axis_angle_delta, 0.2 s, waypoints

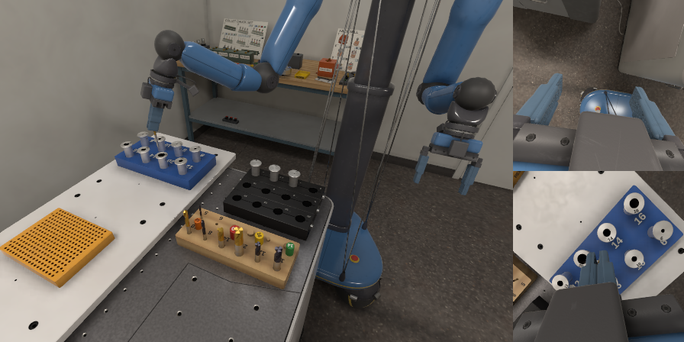R 545 -530 1077, 31 -23 -92, -60 -80 -1, 5. L 377 240 1013, 37 0 -93, 0 -100 0, 94. Base. Camera 1068 40 1449, -73 -33 -60, -42 91 1

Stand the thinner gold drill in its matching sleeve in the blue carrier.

right position: -1.9 -5.3 0.0; rotation: -0.05 0.03 -1.00 5.0; gripper: 0.0
left position: 0.0 0.0 0.0
base: 0.0 0.0 0.0
